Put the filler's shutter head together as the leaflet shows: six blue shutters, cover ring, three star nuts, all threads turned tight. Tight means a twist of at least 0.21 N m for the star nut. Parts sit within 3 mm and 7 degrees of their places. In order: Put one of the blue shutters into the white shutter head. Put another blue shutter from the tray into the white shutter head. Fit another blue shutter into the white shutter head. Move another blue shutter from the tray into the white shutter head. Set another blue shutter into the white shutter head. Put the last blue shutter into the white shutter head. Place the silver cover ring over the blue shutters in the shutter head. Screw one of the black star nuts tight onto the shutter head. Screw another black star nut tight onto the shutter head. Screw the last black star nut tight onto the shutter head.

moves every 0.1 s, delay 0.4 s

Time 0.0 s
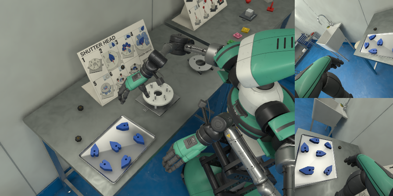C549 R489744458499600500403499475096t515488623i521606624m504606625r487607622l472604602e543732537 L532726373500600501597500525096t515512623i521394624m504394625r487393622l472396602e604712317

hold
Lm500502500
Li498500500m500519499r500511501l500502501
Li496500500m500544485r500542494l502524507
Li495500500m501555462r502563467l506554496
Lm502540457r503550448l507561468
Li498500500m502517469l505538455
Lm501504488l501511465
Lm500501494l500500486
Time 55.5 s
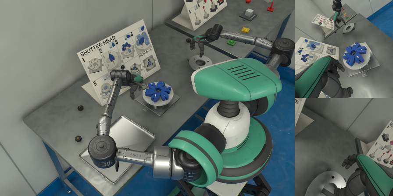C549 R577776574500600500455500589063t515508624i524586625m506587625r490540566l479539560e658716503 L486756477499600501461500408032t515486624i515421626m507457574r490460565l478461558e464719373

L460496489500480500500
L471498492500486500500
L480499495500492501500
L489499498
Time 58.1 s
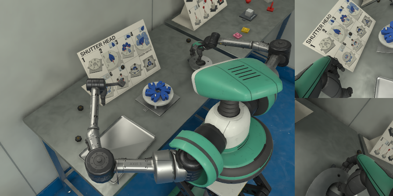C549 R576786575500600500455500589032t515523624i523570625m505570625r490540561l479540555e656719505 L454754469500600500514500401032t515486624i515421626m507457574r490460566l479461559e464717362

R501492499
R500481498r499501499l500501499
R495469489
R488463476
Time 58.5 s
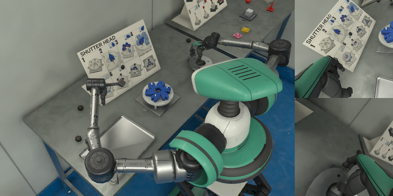C549 R576786575500600500455500589032t515523624i523570625m505570625r491541557l479540552e656719505 L454754469500600500514500401032t515486624i515421626m507457574r490460566l479461559e464717362

R481466462500501500500r500502499l500501499
R476473452499501499500
R473479447499501499500
R472480446499501499500
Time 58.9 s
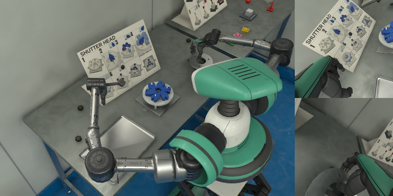C549 R574776570500600500455500590032t515522624i523569625m505569625r490542557l478541552e658716503 L454754469500600500514500401032t515486624i515421626m507457574r490460566l479461559e464717362

R469482447
R466483448
R462486451498501500500t501531489
R458488454e450536525
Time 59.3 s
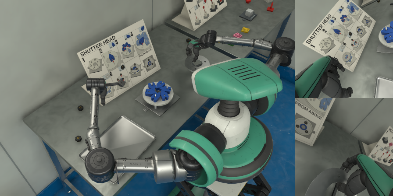C549 R563766550500600500457500590032t516522624i523569625m505569625r490543556l478542551e657716504 L454754469500600500514500401032t515486624i515421626m507457574r490460566l479461559e464717362

R453491459e436535523
R449493463499501499500e429531519
R446496467e426523512
R446500469e431508507
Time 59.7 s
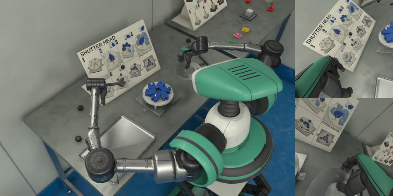C549 R548760529500600499458501591032t515522624i523569625m505569625r490543556l478542551e643728512 L454754469499600500514500401032t515486624i515421626m507457574r490460566l479461559e464717362

R452503474e445494504
R462506480e460487501
R476510488499501500500e477489500
R488511494e489496499
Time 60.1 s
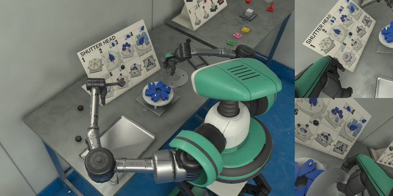C549 R524759514501600498459502591032t514522624i523569625m505569625r490543556l478542551e614737518 L454754469500600500514500401032t515486624i515421626m507457574r490460566l479461559e464717362

R496508497e497501500
R499503499
hold
hold
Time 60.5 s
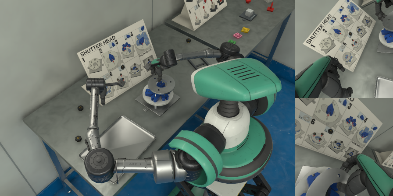C549 R515763509502600498460502592032t514522624i523569625m505569625r490543556l478542551e602733519 L454754469500600500514500401032t515486624i515421626m507457574r490460566l479461559e464717362

hold
hold
R501498500
hold
hold
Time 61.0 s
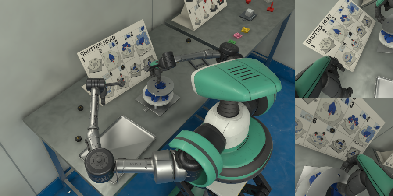C549 R514764509501600498460502592032t514522624i523569625m505569625r490543556l478542551e602733519 L454754469500600500514500401032t515486624i515421626m507457574r490460566l479461559e464717362

hold
R497499500
R494499500500501500500
R493500500
R494501500
R497503500
R500504500
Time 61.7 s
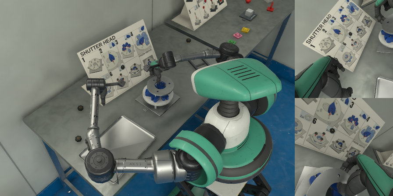C549 R513764509501600498461502592032t514522624i523569625m505569625r490543556l478542551e601733519 L454754469500600500514500401032t515486624i515421626m507457574r490460566l479461559e464717362

R501505499
R500506500
R500507500
R500508500
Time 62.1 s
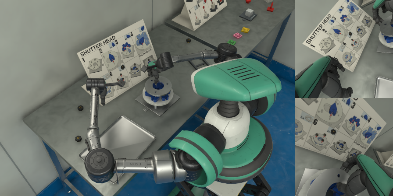C549 R512765509501600498461502592032t514522624i523569625m505569625r490543556l478542551e599734518 L454754469500600500514500401032t515486624i515421626m507457574r490460566l479461559e464717362

R501508499
R501507499
hold
R500500500t503531490
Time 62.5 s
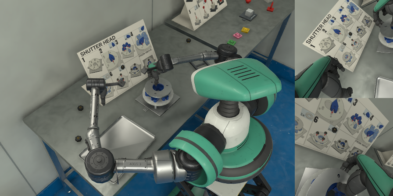C549 R511769509501600498461502592032t514522624i523569625m505569625r490543556l478542551e600735518 L454754469500600500514500401032t515486624i515421626m507457574r490460566l479461559e464717362

hold
hold
Rt502524494i499488497m500489496
R500499500t501508499i500496499m500496499
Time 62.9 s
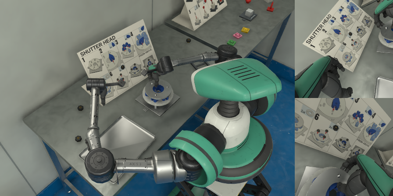C549 R512770509501600498461502592032t514522624i523569625m505569625r490543556l478542551e600736518 L454754469500600500514500401032t515486624i515421626m507457574r490460566l479461559e464717362

R500498500t500499500i500501500m500501500
R500496500i500502500
R500488500t500499499i500502500m500502500
R501478502500501500500t500499500i500502500m500502500
R507473512500502500500t500495500i500505500m500506500r500499502l500499501
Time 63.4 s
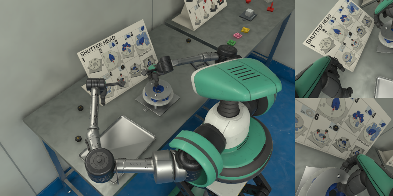C549 R511770509501600498461502592034t514521625i524569625m505569625r490543556l478542551e600736518 L454754469500600500514500401032t515486624i515421626m507457574r490460566l479461559e464717362

R514474524500503500500t500491500i500510500m500510500r500498504l500499503
R522485540500504500500t501493500m501508500r500497505l501498505
R528497551500505500500t501496500r500499506l501497504 L501499500
R531505556501506500500l501499504
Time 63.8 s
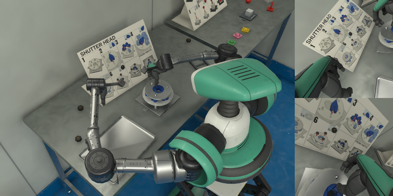C549 R512764510501600498462502592038t514519624i524572626m505572626r490543556l478542551e600733519 L454754469500600500514500401032t515486624i515421626m507457574r490460566l479461559e464717362

R531507556501506500500r500501503l500499504
R530509555501506500500t500501500r500500502l500500503
R530509555500506500500r500500502
R530509555500506500500
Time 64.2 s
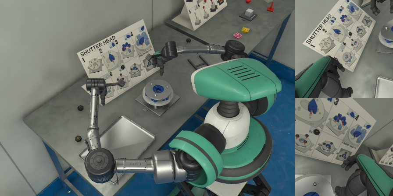C549 R521760528501600498467502595054t515512624i524581626m506581626r490541562l479539556e614730520 L454754469500600500514500401032t515486624i515421626m507457574r490460566l479461559e464717362

R531509556501506500500r500499501
R531508556501506501500
R531508555501506501500
R530508555501506500500
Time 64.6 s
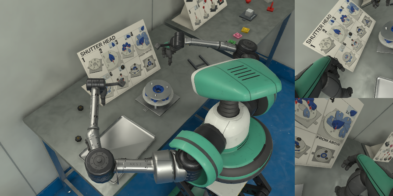C549 R534763551501600498476502597054t515512624i524581626m506581626r490541565l478539559e626729518 L454754469500600500514500401032t515486624i515421626m507457574r490460566l479461559e464717362

R530509556501506500500
R529509556501506500500
R529509555502506500500
R529508555502506500500
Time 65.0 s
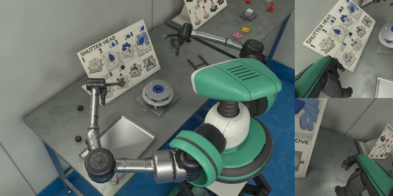C549 R547767574500600498484502599054t515512624i524581626m506581626r490540566l478539559e630728517 L454754469500600500514500401032t515486624i515421626m507457574r490460566l479461559e464717362

R529508554502506500500
R524510547501505501500
R519513537501504500500
R511514523501503500500
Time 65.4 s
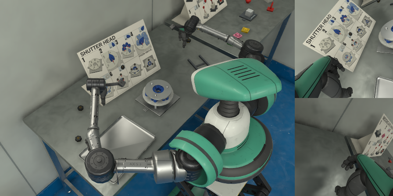C549 R560771597501600499492501600054t515512624i524581626m506581626r490540566l478539559e627729518 L454754469500600500514500401032t515486624i515421626m507457574r490460566l479461559e464717362

R505514512
R501510504
hold
hold
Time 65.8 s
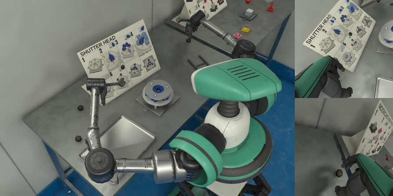C549 R570776615501600499499501600054t515512624i524581626m506581626r490540566l478539559e617730520 L454754469500600500514500401032t515486624i515421626m507457574r490460566l479461559e464717362

hold
hold
R500499500
R499502501t500506500i500494500m500494500
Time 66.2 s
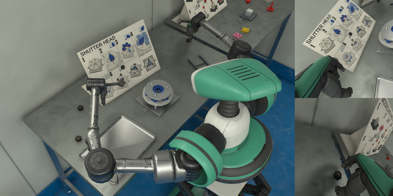C549 R571779617500600499500501600054t515512624i524581626m506581626r490540566l478539559e616731520 L454754469500600500514500401032t515486624i515421626m507457574r490460566l479461559e464717362

R497507503t500511500i500489500m500488500
R496513503501500500500t500512500i500488500m500487500
R497516502t500511500i500487500m500487500
R500514501t500510500i500494500m500494500
R500508500t500505500i500494500m500499500
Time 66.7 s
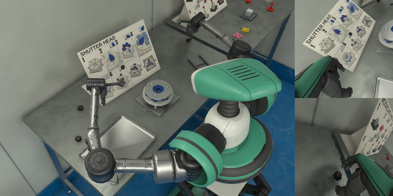C549 R570781618500600500500500600043t515517624i524576626m506575626r490540566l478539559e614731520 L454754469500600500514500401032t515486624i515421626m507457574r490460566l479461559e464717362

R500504499t500500499i500498500m500498499
Rt500503499i499496499m500494498r500500499l501500499
Rt501509497i499494498m500492497r500500497l501500497
Rt501508498i499496498m500495498
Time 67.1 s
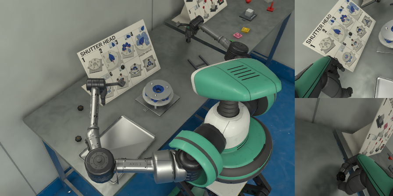C549 R570786618500600500500500600022t515528625i524565626m506566626r490540566l478539559e613733519 L454754469500600500514500401032t515486624i515421626m507457574r490460566l479461559e464717362

Rt501510498i500496499m500495499r500500497l501500497
Rr500500497l501501498
Rl500501498
Rt500510498i499495499m500494498r500500497l500500498
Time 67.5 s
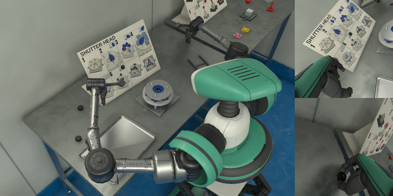C549 R570786618500600500500500600021t515527624i524563625m506563625r490540563l479539557e613733519 L454754469500600500514500401032t515486624i515421626m507457574r490460566l479461559e464717362

Rl500500498
R500495500r500501497l500501498
R500485500t501512497l500501498
R496474493500499500500
R490469480500496500500r499501499l500501499
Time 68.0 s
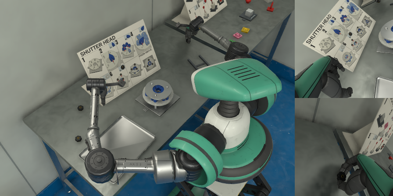C549 R570786618500600500500500600020t515528624i524563625m507563625r490540560l479540554e613733519 L454754469500600500514500401032t515486624i515421626m507457574r490460566l479461559e464717362

R482471465500493500500
R475479452499491500500t501513496i499494498m499493497r500501499
R471486445499489500500t501514496r500501499
R469490442499488500500
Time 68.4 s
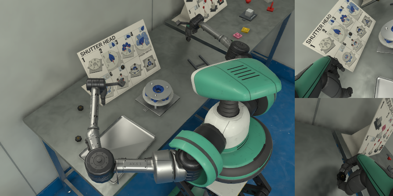C549 R568779616500600501499499600020t515528624i524563626m507563626r490541557l479541552e618731519 L454754469500600500514500401032t515486624i515421626m507457574r490460566l479461559e464717362

R469491441499488500500r500501499
R469491441499488500500
R469491442499488500500
R469490442498489500500
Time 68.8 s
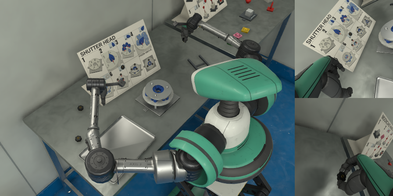C549 R558771597500600501485499599020t516528624i524563625m506563625r490542556l478542551e629729518 L454754469500600500514500401032t515486624i515421626m507457574r490460566l479461559e464717362

R469490442498489500500
R468490442499488500500
R468490442499488500500
R468490441499488500500
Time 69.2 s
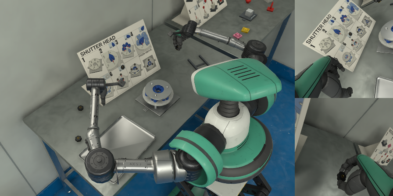C549 R545767573500600502469499595020t516528624i524563625m506563625r490543556l478542551e632729517 L454754469500600500514500401032t515486624i515421626m507457574r490460566l479461559e464717362

R469490442499488500500e479500504
R469490443499488500500e475500504
R469490443500489500500e471501504
R470494442500489500500
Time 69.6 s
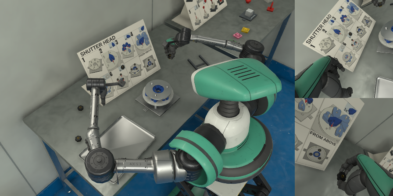C549 R532763549500600501454500589020t516528624i524563625m506563625r490543556l478542551e627730518 L454754469500600500514500401032t515486624i515421626m507457574r490460566l479461559e464717362

R472496447499489500500
R476500455499491500500
R482504466499493500500
R489508478
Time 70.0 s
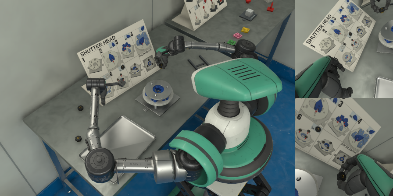C549 R519759525500600501440499580020t516528624i524563625m506563625r490543556l478542551e615730520 L454754469500600500514500401032t515486624i515421626m507457574r490460566l479461559e464717362

R495509489500498500500
R498505496
hold
hold
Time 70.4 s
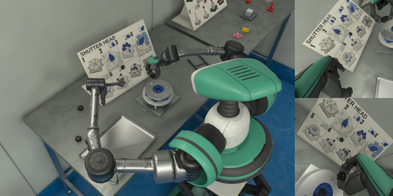C549 R510760508500600500431500572020t516528624i524563625m506563625r490543556l478542551e605732519 L454754469500600500514500401032t515486624i515421626m507457574r490460566l479461559e464717362

hold
R501500501
R501500502
R501501502
R501503501
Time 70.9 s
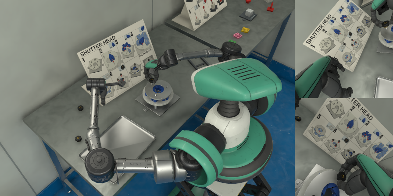C549 R509762506500600500430500572020t516528624i524563625m506563625r490543556l478542551e604733519 L454754469500600500514500401032t515486624i515421626m507457574r490460566l479461559e464717362

R501505500
R500505500
R500505500
R500506500
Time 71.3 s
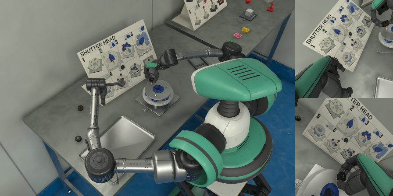C549 R509763507500600500430500572020t516528624i524563625m506563625r490543556l478542551e605733519 L454754469500600500514500401032t515486624i515421626m507457574r490460566l479461559e464717362

R500506499t500513497i499493498
R500504499
hold
hold
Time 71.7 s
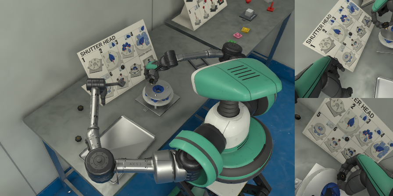C549 R509765507500600500430500572020t516528624i524563625m506563625r490543556l478542551e606734519 L454754469500600500514500401032t515486624i515421626m507457574r490460566l479461559e464717362

R501503499499500500500t500509498i499496499m500496499
R501503496t500502500i500499500m500499500
R501503482t500499500i500501500m500501500
R503503471t500498500i500501500m500501500
R517503487t500497500i500501500m500497499
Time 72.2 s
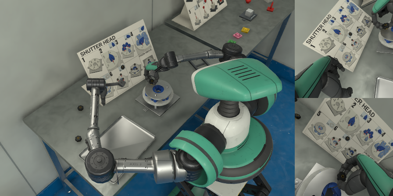C549 R509766507500600500430500572020t515528624i524562625m506563625r490543556l478542551e606734519 L454754469500600500514500401032t515486624i515421626m507457574r490460566l479461559e464717362

R528502512t500496500i500501499m501490497
R511503532t500493500i499506499m501489496r500499502l500499501
R487503539i495500498m501490495r500497503l500499504
R466501512i496498498m501502499r500498506l500499503
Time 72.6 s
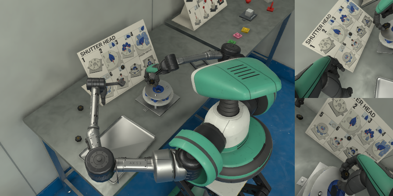C549 R511766503499600500431499572033t515526624i525566626m505581628r490543556l478542551e606734519 L454754470500600500514500401032t515486624i515421626m507457574r490460566l479461559e464717362

R463500480t500499500i499501500m501504501r500499504l501499505
R487500458r500500503l500500503
R517499459t512511501r500500502l500500503
R538500490r500500502
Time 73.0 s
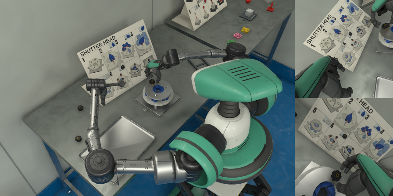C549 R508767513500600499430501572039t511518624i524574625m506571624r490540559l478540554e606734519 L455753469499600500514500401032t515486624i515421626m507457574r490460566l479461559e464717362

R539499523t501501500r500500502
R514501544r500500502l500500501
R486502541m497486498r500500502
R464500510i499495500m499496499l501499501
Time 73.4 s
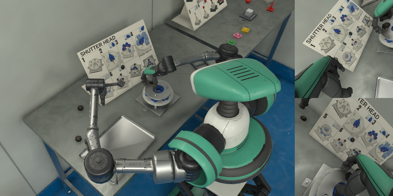C549 R510766500499600500429499571042t516520624i523574625m509580627r490540563l478540558e605735519 L453754468500600500514500401032t515486624i515421626m507457574r490460566l479461559e464717362

R462499477m499500500l501499501
R488499458m500501500
R517498460t513511501
R538500491t504505500
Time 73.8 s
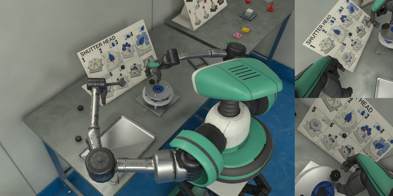C549 R508767513500600499430501572040t511518624i524574625m506572625r490540565l478540559e606734519 L454753469499600500514500401032t515486624i515421626m507457574r490460566l479461559e464717362

R539500523t500501500i500501500
R514501543
R486502541i497494499m497486498
R464499511i498494499m500497499
